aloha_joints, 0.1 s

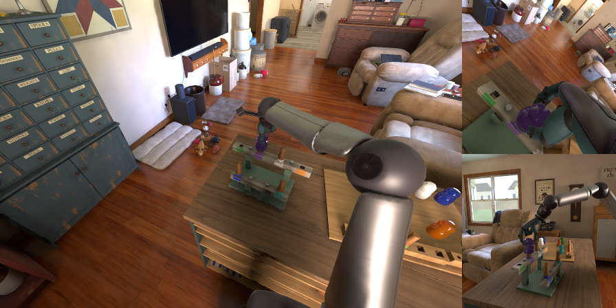R joints -11 43 37 66 -52 49 47, 649 322 235, 0 0 -100, 98 18 0, 39, tips 15 20 124, 25 74 125, 7 76 125, -10 40 60, -21 40 55. Torso joints 624. Base. Camera 17 189 735, 66 30 -69, 41 -91 0
[-0.185, 0.753, 0.647, 1.157, -0.905, 0.860, 0.817, 0.41, 0.015, 0.020, 0.124, 0.025, 0.074, 0.125, 0.007, 0.076, 0.125, -0.010, 0.040, 0.060, -0.021, 0.040, 0.055, 0.624, 0.000, 0.000, 0.000]

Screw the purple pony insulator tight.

[-0.448, 0.830, 0.414, 0.948, -0.967, 1.245, 1.412, 0.26, 0.018, 0.046, 0.117, 0.023, 0.060, 0.122, 0.006, 0.062, 0.121, -0.010, 0.041, 0.057, -0.021, 0.041, 0.053, 0.624, 0.000, 0.000, 0.000]
